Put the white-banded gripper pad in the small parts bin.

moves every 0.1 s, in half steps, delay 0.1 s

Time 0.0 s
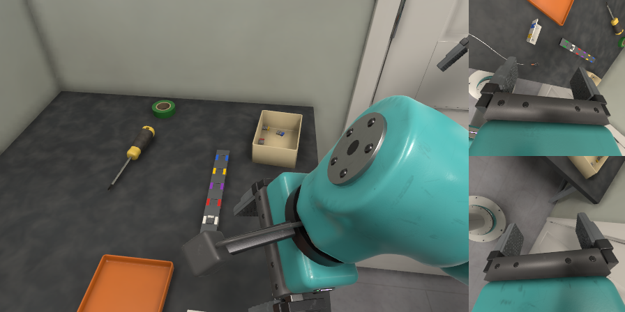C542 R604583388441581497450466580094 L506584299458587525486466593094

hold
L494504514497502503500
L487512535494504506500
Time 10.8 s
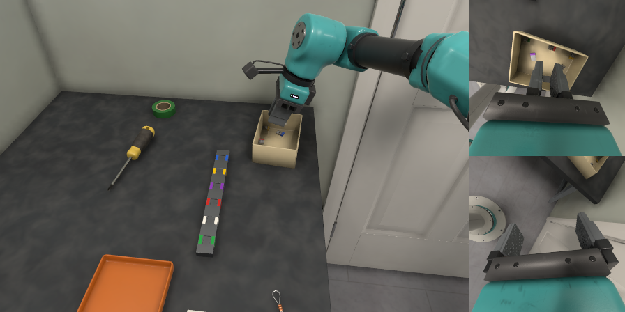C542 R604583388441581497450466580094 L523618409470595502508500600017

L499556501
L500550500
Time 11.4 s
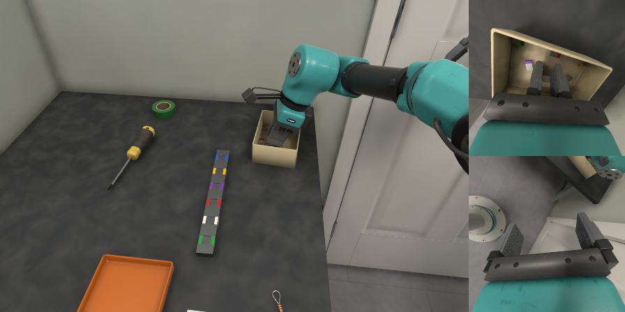C542 R604583388441581497450466580094 L523632409469595502508500600017

hold
hold
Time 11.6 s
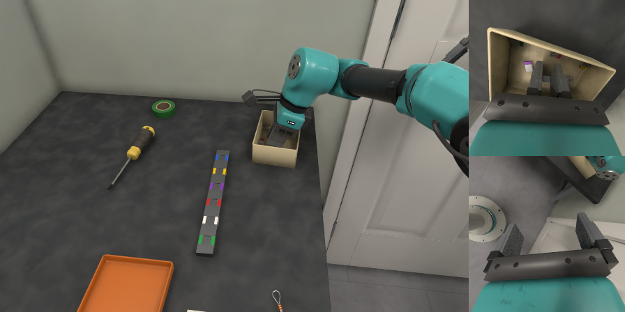C542 R604583388441581497450466580094 L523633409469595502508500600017

hold
L500500500500500500511
hold
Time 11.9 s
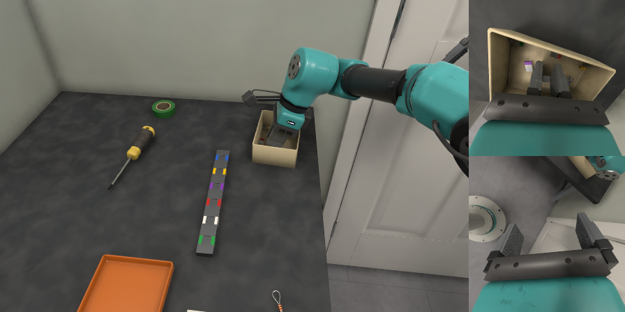C542 R604583388441581497450466580094 L523633409469595502508500600017

hold
hold
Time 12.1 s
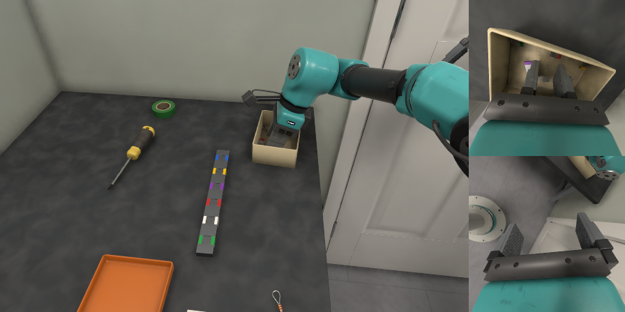C542 R604583388441581497450466580094 L523633409469595502508500600028

L500486500501500501500
L500462500
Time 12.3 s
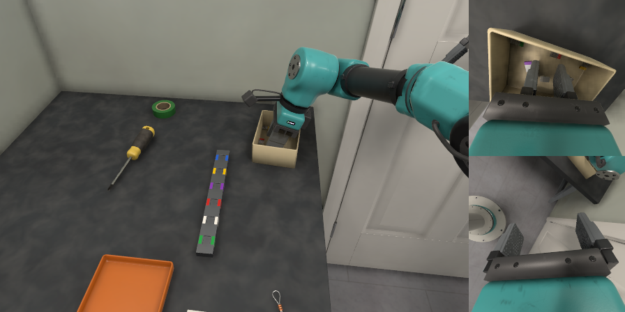C542 R604583388441581497450466580094 L523633409469595502508500600028

L501436499503502503500
L501416499504502507500
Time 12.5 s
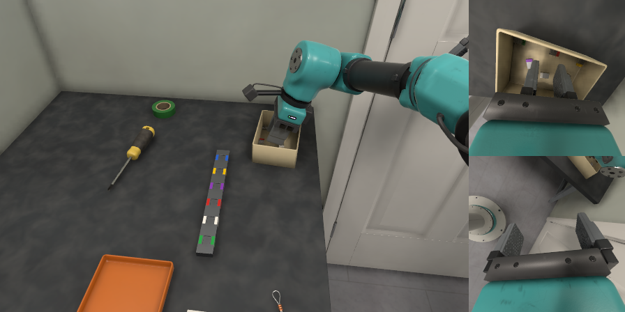C542 R604583388441581497450466580094 L523628409469595503508500600028

L503410497502500517540
L506420494499496525540
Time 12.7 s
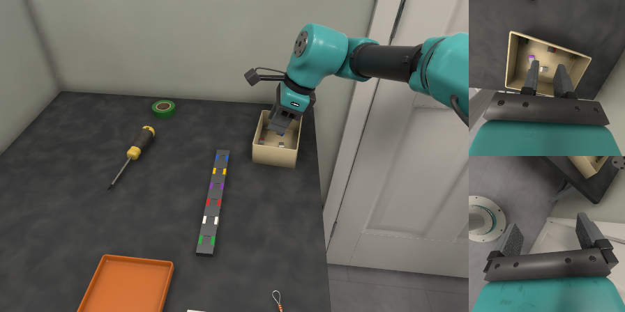C542 R604583388441581497450466580094 L523618409465594505509498600028

L507428493498496532540
L506438492499496534540
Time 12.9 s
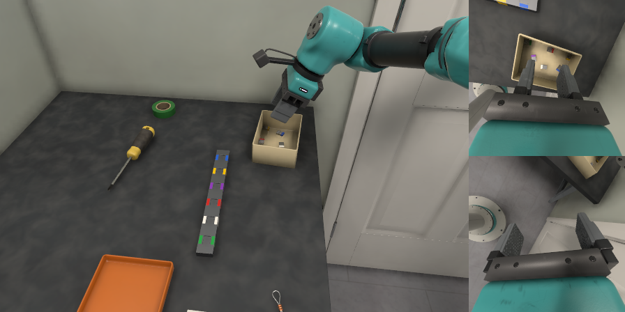C542 R604583388441581497450466580094 L524609408455589504507500600045

L510442490501498533540
L510448487501500530536
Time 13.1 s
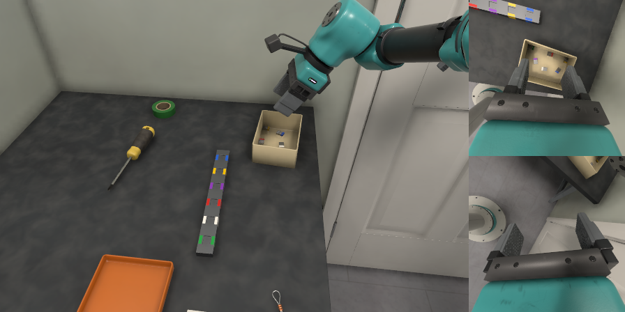C542 R604583388441581497450466580094 L524603407444582503506501600063

L510454485502502526500
L510460485504504518500
